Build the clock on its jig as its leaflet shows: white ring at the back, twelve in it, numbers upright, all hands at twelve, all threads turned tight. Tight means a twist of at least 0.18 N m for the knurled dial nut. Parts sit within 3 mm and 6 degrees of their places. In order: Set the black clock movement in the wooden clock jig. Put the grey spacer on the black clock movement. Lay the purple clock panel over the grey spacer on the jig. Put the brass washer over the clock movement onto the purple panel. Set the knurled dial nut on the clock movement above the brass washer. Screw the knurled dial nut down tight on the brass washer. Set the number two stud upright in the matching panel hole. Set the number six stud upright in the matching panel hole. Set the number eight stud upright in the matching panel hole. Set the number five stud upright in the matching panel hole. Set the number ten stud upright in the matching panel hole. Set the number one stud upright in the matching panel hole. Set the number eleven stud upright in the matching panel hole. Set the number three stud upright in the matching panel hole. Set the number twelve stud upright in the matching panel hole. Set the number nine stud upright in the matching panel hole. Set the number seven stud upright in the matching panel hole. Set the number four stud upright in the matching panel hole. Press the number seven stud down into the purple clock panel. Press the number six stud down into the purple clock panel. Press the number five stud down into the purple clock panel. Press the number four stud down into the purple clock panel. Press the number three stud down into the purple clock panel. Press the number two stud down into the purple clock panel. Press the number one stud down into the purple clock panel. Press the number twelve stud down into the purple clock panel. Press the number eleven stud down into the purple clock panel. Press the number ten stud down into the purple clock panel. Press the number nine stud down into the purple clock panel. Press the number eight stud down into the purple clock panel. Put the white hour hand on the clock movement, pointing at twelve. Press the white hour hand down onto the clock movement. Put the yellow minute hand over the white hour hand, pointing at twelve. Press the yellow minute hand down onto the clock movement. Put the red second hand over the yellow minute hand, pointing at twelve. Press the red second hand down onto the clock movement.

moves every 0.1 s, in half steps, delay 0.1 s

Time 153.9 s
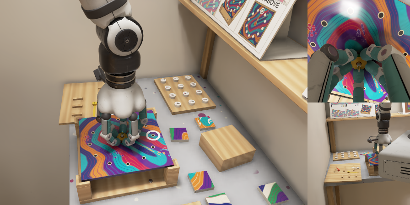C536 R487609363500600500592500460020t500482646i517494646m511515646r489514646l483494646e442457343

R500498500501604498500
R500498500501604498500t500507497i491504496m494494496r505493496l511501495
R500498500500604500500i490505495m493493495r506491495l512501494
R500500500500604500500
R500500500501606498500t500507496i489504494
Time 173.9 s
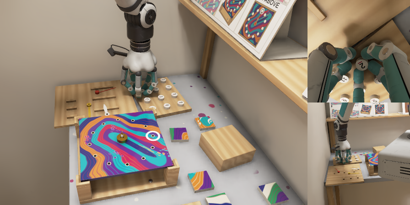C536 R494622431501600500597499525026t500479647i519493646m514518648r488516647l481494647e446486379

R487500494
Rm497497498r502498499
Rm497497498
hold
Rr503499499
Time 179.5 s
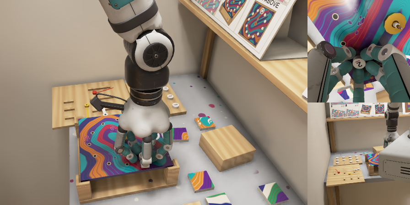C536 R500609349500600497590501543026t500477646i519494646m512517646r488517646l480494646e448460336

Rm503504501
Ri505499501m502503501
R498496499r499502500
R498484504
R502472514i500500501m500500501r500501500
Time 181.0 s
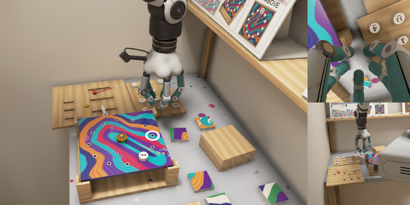C536 R510607402500600499585501552033t500476646i524492646m515520647r486520646l477492647e450472360

R508550548
R503540517
R500520500
R497506496
hold
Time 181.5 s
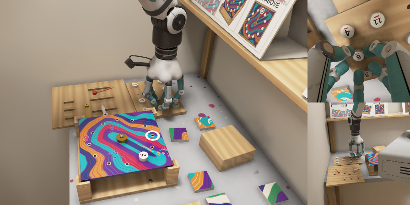C536 R512617412500600500584500554033t500476646i524492646m515520647r486520646l477492647e454483368

hold
R499508497502494501500t500501500i499501500m499498500r501499500l502501500
R499520497502490501500t500501500i500501500m499499500l501500500
R499524497500492500500t500504499i495502498m496495498r504495498l506502498
R499520497t500501500i499500500m499499500r501499500l501501500
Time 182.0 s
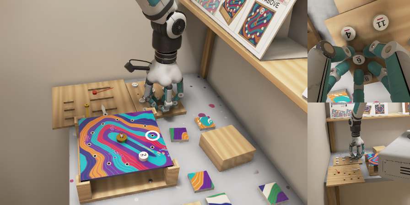C536 R512620411500600500582500557030t500477646i523493646m514519647r486519646l478493647e455484368

R498512499m500499500l501500500
Rt500504498i494502497m496495497r503495497l506502497
Rt500508496i489504494m493490494r507490494l511504494
Rt500509496i488504494m492489494r508490494l512504494
hold
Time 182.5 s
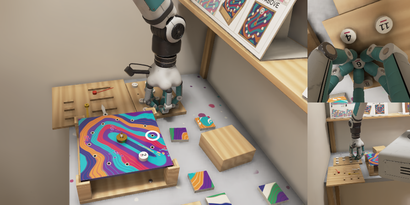C536 R512623411500600500581500558016t500483644i516495643m509513644r491512643l485495644e456486368

Rt500502499i495501498m496495497r503496497l506502497
Rt500499501i500500501m499499500r500499500l501501500
R499500497t500498501i502500501m500501500r499501500l500501500
R499496497i501500500
R499486497m499500499r501500500
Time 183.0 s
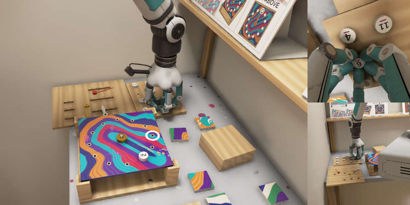C536 R512623411500600500582500558018t500482644i517495644m510513644r490513644l484495644e456486368

R498474499t500501500i499500500m499498499r501499500l502500499
R498466499t500501500
R494448495
R489422486
R472424465
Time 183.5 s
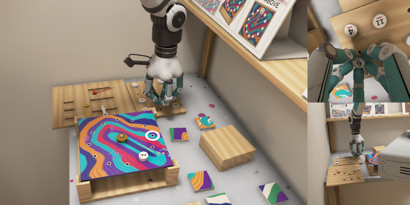C536 R511613411500600500582500558018t500482645i517494644m510513644r490513644l484495644e453481367

R447452435500502500500
R428482413
R421496405499504502500
R421500405499504502500
R421502405l502501500
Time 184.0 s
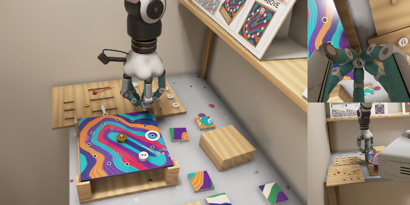C536 R495605391500600501583500556018t500482645i517494644m510513644r490513644l484494644e444464356

R421502405499504502500m498499500
R421502405
R425502410498504499500l502501499
R431502417
R445504434499502502500
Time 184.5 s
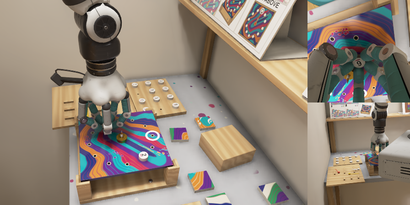C536 R475606367501600500584499554018t500482645i517494644m510513645r490513644l485495645e435453345

R465506457
R482506476
R494502490
hold
hold
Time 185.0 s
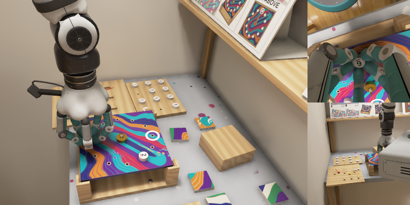C536 R468607358500600500585500553018t500482645i517494644m510513645r490513644l485495645e432451340

R501504498500504500500
R502508496500508500500
R502510496500508500500
R499510497
hold
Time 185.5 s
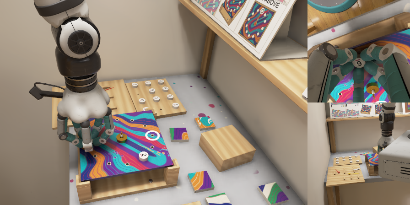C536 R469609358500600500587500549018t500482645i517494644m510514645r490513644l485495645e434452341

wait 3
R500500500m500499500l501500500
Rt500499500i501500500m500501500r500501500l499500500
Rr499501500
Rt500499500i501500500m501501500l499500500
Rt500498500i502499500m501501500r499501500l499499500
Rm502502500r499502500l498499500
Ri501500500
hold
Ri499500500
R499496497
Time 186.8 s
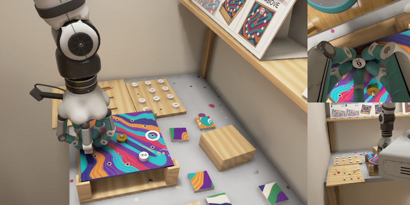C536 R469609358500600500587500549024t500479645i520494644m512516645r489516644l482494645e435452341

R500484500
R505470504t500498501i501500501m501502501r499502501l497499501
R524460524t500497501i503499501m502503501r498503501l496499501
R548460549t500497501i503499502r498503502l496499501
R569482570t500498501i503499502r498502502
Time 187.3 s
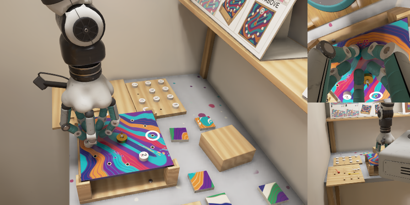C536 R472603362500600500587500549028t500477646i520493645m513518646r488518645l479493646e431450340

R579506581
R583516586i501500500r499501500
R583516586
R583516586501500498500
R582516585
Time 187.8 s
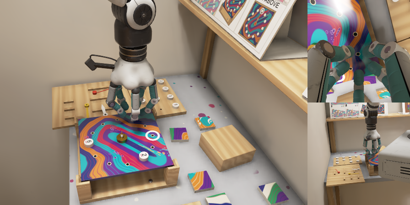C536 R494604384499600500587501549032t500476646i523493646m514519646r486520646l477493646e441459350

R582516585
R582514585
R579516581
R572518576
R557524558
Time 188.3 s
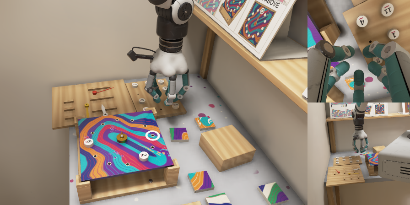C536 R516609407499600499587501549032t500476646i523493646m514519646r486520646l477493646e453477363

R537530539
R519532520
R507528508
R502516501
hold
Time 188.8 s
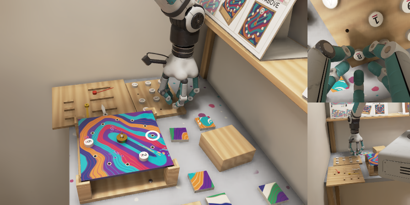C536 R523617415500600500587500549032t500476646i523493646m514519646r486520646l477493646e458491368

hold
hold
hold
R498508499t500501500i499500500r500499500l501500500
R496518498
R496522498t500504499i494502498m497495498r503495498l505502498
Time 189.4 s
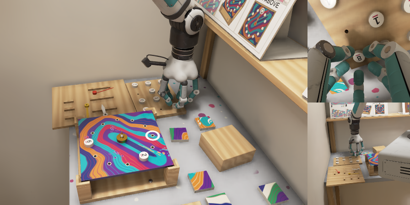C536 R523619415500600500587500549032t500476646i523493646m514519646r486519646l478493646e459492368

R498520499t500501500i499500500m500500501r500500501l500500501
R498512499i499500500m499500500r501500500l501500500
Rt500505498i494502497m496495497r504495497l506502497
Rt500509496i488504494m492490494r508490494l512504494
Rt500509495i487504493m493489493r508489493l512504493
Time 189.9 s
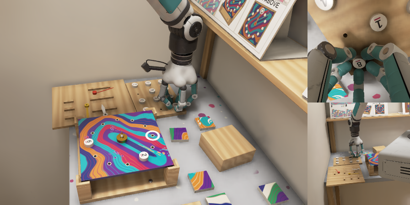C536 R523622415500600500587500549021t500481645i517494644m511515644r489515644l483494644e460494369

Rt500505498i491503496m495493496r505493496l509503496
Rt500499501i499501500m500500501r500500501l501501500
hold
R499496497
R499488497r501499499
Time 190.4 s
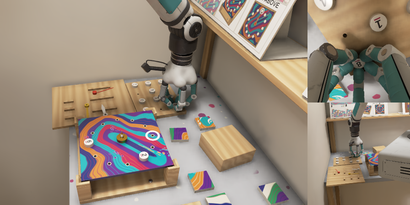C536 R523622415500600500587500549018t500483645i516495644m510514644r490514644l484495644e460494369

R498476499i499501499l501500499
R498464499
R490452493
R473438478m500500499l501501500
R448436460
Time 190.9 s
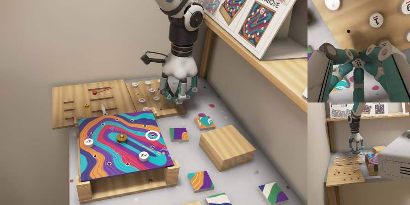C536 R522614414500600500587500549018t500483645i516495644m510514645r490514644l484494644e458489368

R423458439i499500500
R404484426
R398494421500502500500
R396494420i498501499m499499500l502501499
R396494420499502502500
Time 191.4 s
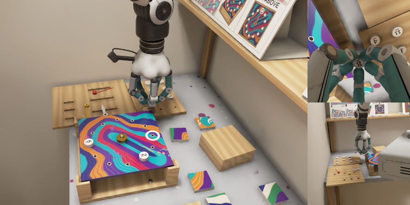C536 R500607397501600501587499548018t500483645i516494645m510514644r490514644l484495644e446468359

R399496424
R407496430
R423498439499502502500
R445502457
R468504474
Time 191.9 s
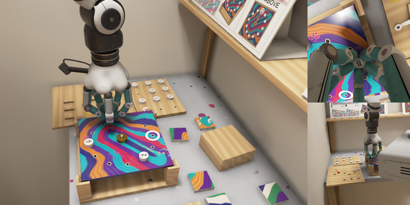C536 R476606378500600501588499547018t500483645i516495644m510514644r490514644l484495644e435455350

hold
R497500496
hold
hold
R501504498500504500500
R501510498500506500500
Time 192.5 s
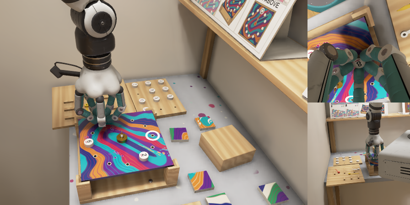C536 R473607376500600500588500547018t500483645i516495644m510514644r490514644l484495644e434454349

R501512498
R501510498500502500500
hold
Rr500499500
hold
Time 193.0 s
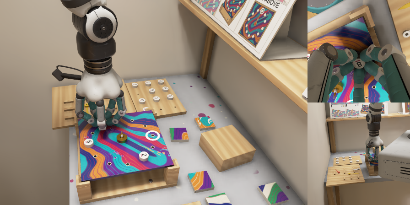C536 R473609376500600500590500544018t500483645i516495644m510514644r490514644l484495644e436456350

hold
Ri499500500l501500500
Ri499500500m500499500r501500500l501500500
Rt500499500i501500500m500501500r500501500l499500500
Rm501501500r499501500l499500500
Rt500498500i501500500m501502500r499501500l498500500
Rt500498500i502499500r499502500l498499500
Rt500497500r499501500
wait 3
R500492500t500500501
R500478500t500501500
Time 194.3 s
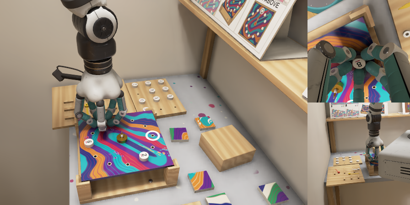C536 R474609376500600500590500544024t500479644i519494645m511516644r489515644l482494644e436456350

R512466512500496500500t500499501i502500501m501502501r499502501l498500501
R533460533500492500500t500498501i503499501m502503501r498503501l497499501
R553474556500486500500t500497502m502503502r498503502l496499502
R568500572500482500500i503499501m502502501
R574522581500480500500r499502501
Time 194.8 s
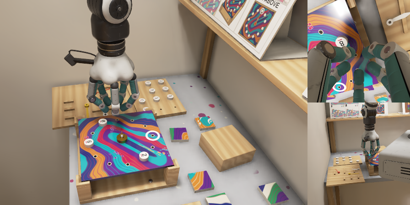C536 R482602385500600500586500551029t500477646i521493646m513518646r487518646l479493646e434455350

R576526582500480500500t500499500
R576526582501480498500
R574524581501480498500m500501500l499500500
R575524580503480499500
R575524580503480499500
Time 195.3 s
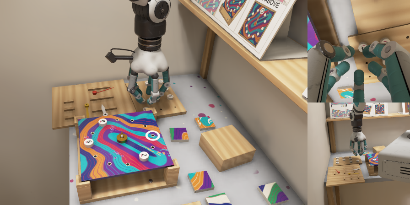C536 R503609408499600499575501566032t500476647i523492646m514519646r486520646l477493646e447471363

R571524575501480498500
R560522566501484498500
R543520549503488499500
R526518530503492499500
R514512513501496498500
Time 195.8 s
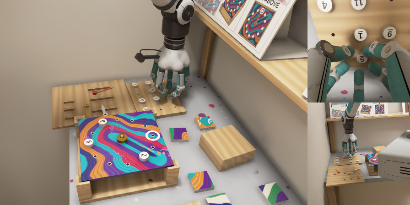C536 R519616425499600500564501577032t500476647i523492646m514520646r486520646l477493646e455491373

hold
R500498500
hold
hold
R498510499t500503500i498501500m499498500r501498500l503501500
R498520499t500503499i498501499m499497499r502497499l503501499
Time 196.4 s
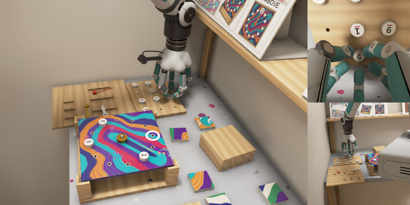C536 R520617426500600500563500577032t500476647i523492646m514520646r486520646l477493646e456495374

R498524499t500507497i492503496m495493496r505492496l509503496
R500520500t500501500i499500500m499499500r500499500l501500500
R499512497t500502499i498501499m498498499r501498499l503501499
Rt500498501i504499502m502503502r498503502l497499502
Ri501500501m501501501r500501501l499500501
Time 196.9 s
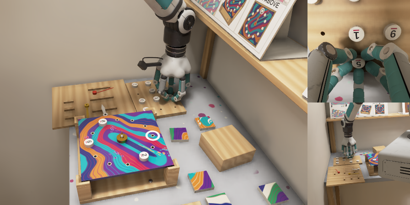C536 R520622427500600500563500577022t500481645i519494645m511516645r489515645l482494645e457498375

Rt500501500i497501499m498497499r502497499l503501499
Rt500505498i492503496m495493496r505493496l508502496
Rt500504498i493502497m496494497r504495497l507502497
R498498499t500502499i496501498m498497498l504501498
R498490499t500500501i499500500m500500501r500500501l501500500
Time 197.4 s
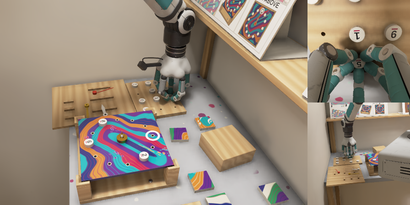C536 R520623427500600500563500577017t500483644i516495644m510513644r491513644l485495644e457498375

R498480499
R498466499r500499500
R494458493m499499499r501499499
R480448468t500502499i497501499m498497498r502498498l503501499
R463444438500502500500r502498499
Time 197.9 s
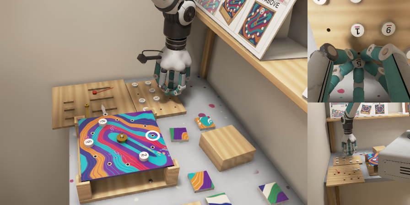C536 R519616426500600500563500577018t500482645i517494644m510514645r490513644l484495645e456494373

R447452411m498498499
R435468394500504500500
R431478388r501498499
R433478389499502502500
R433478389499504502500
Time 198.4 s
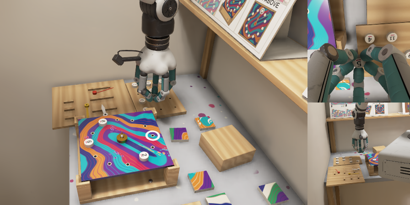C536 R504606400501600501565499576017t500483645i517495645m510514645r491513645l485495645e448470361

R432480391m499498499
R430480390497502501500
R431478388497504501500
R433478389
R434482392499504502500
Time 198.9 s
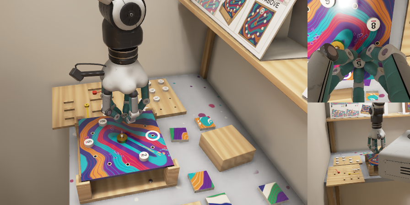C536 R486600370500600500568499574017t500483645i517495645m510513645r490513645l485495645e437454345

R439502399
R448524414
R467536447
R487538481498502499500
R499524497
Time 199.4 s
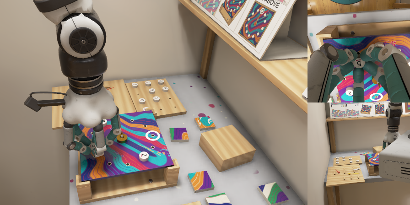C536 R473605349500600500569500573017t500483645i517495645m510513645r490513645l485495645e432449335

hold
hold
hold
R501502498500504500500
R503508499502510501500l503502498
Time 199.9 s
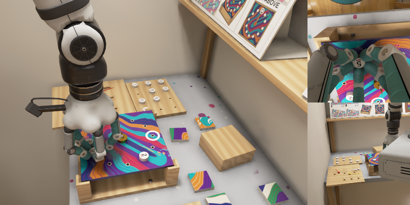C536 R473607350500600500570500572017t500483645i517495645m510513645r490513645l485495645e435451336

R503510499
R500508500500504500500
R500504500l503501499
Ri498502499
Rm498499499
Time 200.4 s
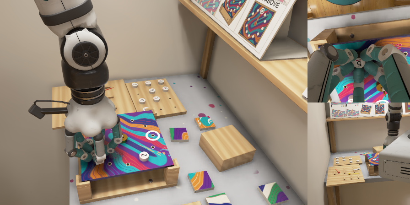C536 R474609350500600500573500568017t500483645i517495645m510513645r491513645l485495645e437452336

R498500499
Ri498501499r501499499l502501499
Rt500501500i499500500m500499500r500499500l501500500
Rt500499500i500499500m501500500r500500499l499500500
Ri501499500r500501500
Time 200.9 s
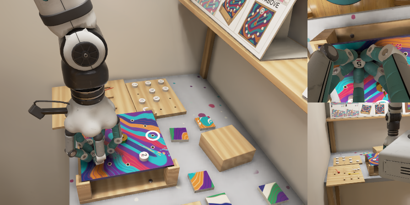C536 R474609350500600500573500568018t500483645i517495645m510514645r490513645l484495645e437452336

Rt500498500m501501500r499501500l499500500
Ri502500500r499501500l499499500
Rt500497500i503499500m502502500r498502500l497499500
Rr498503500l497499500
Rt500497501i503499501m502503501r498504501l495499501
Rt500497501m502503501r498503501l496499501
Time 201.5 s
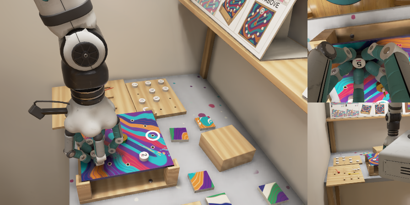C536 R473609350500600500573500568024t500479645i520494645m512516645r488516645l482494645e437452336

Ri502499501m502503501r498503501l497499501
Rt500498501m501502501r499502501l498499501
R500496500t500498501r499501501
R498482499l498499501
R501466503
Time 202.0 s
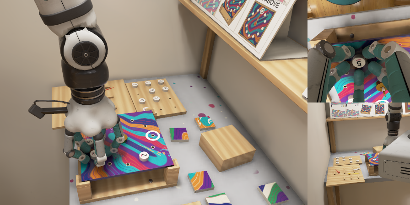C536 R474608350500600500573500568032t500476647i522493646m514519646r486519646l478493646e437452336

R509446522i501500501
R523440546
R537466577
R548502600
R554522610499498502500
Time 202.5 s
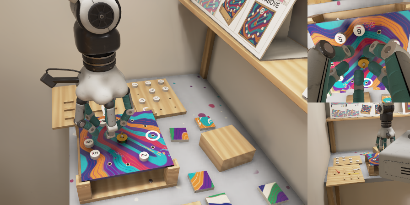C536 R479598362500600500573500568032t500475647i523493647m514519646r486519646l477492647e429448337

R554526610
R551524608
R551524608503498499500
R551524608
R552524606
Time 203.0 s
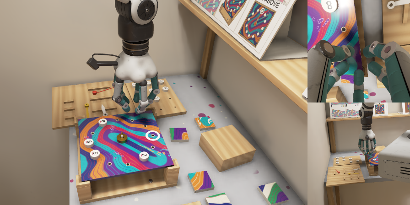C536 R494605392499600499572501570032t500475647i523493647m514519646r486519646l477492647e441461354

R552524606
R552522606
R553522609
R552522606501498498500
R546522595
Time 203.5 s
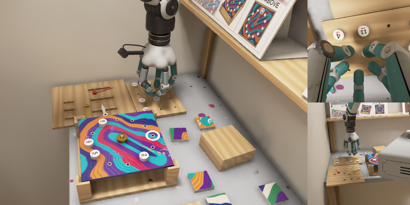C536 R508612422499600499572501570032t500475647i523493647m514519646r486519646l477492647e450480370

R539522580
R526520557
R514516531
R506508511
hold
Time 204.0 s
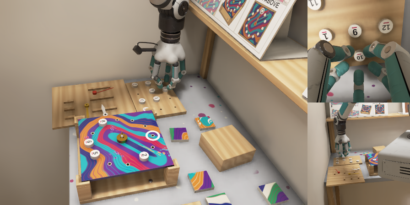C536 R516617438500600499571501570032t500475647i523493647m514519646r486519646l477493647e454499379

hold
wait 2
R499508497t500502500i498500500m499499500r501499500l502501500
R499520497t500502499i497501499m499498499r501499499l503501499
R499524497t500506497i492503496m495493497r505494497l509503496
R500520500t500502500i499500500m499499500r501499500l501500500
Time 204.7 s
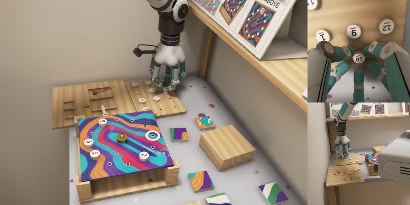C536 R516620438500600500571500570030t500477647i522493647m514519646r486519646l478493647e454501379

R500510500t500503499i496501498m498497498r502496498l505501498
Rt500506497i491503495m495493495r505492495l509503495
R497502496t500499501i501500501m501501501r499501501l499500501
Rt500501500i498501499m498498500r501499500l502501499
Rt500503499i494502497m496495498r504496498l506502497
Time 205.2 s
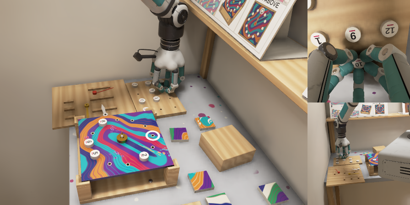C536 R516623438500600500571500570018t500483644i516495644m510514643r490513643l484495644e455503380

Rt500501500i497501499m498498499r502498499l503501499
R498498499t500500501i499500500
R500490500
R499482497i498501499
R495474491t500500499r500499500l502501499
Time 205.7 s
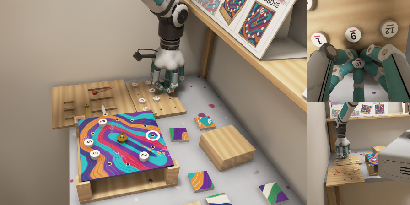C536 R516622438500600500571500570018t500482645i516495644m510514644r490513644l484495645e455503380

R491468481
R478468452501502498500
R465472419500504500500
R456470400500506500500
R453468394500506500500
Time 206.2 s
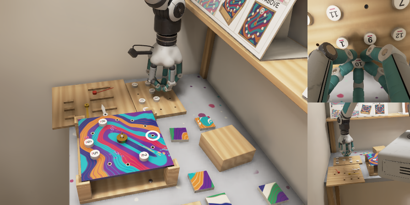C536 R512615428500600500572500569018t500482644i516495644m510514644r490513644l484495645e452489374

R452470391499506502500
R452470391499506502500
R452470391499506502500
R453470394499506502500
R458478405
